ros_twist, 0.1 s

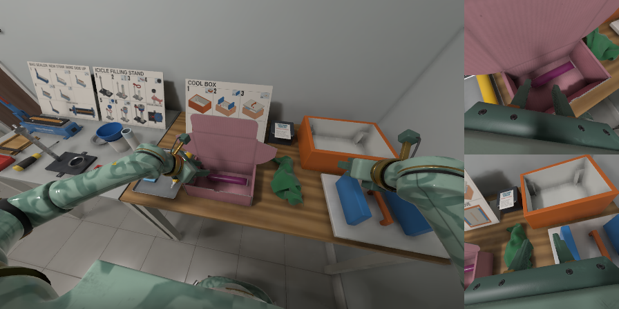R 496 -279 217, 71 1 -71, 0 -100 -1, 45. L 460 190 129, 54 -37 -76, -61 -79 -5, 42. Base. Head 11 49. Camera 152 15 587, 65 13 -75, 20 -98 0

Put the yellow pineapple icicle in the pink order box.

right_twist: {linear: {x: 0.000, y: 0.000, z: 0.000}, angular: {x: 0.00, y: 0.00, z: 0.00}}
right_gripper: {position: 0.045}
left_twist: {linear: {x: -0.036, y: 0.188, z: -0.019}, angular: {x: -0.39, y: 0.04, z: 0.84}}
left_gripper: {position: 0.042}
cmd_vel: {linear: {x: 0.000, y: 0.000}, angular: {z: 0.00}}
head: {pan: 0.00, tilt: 0.00}
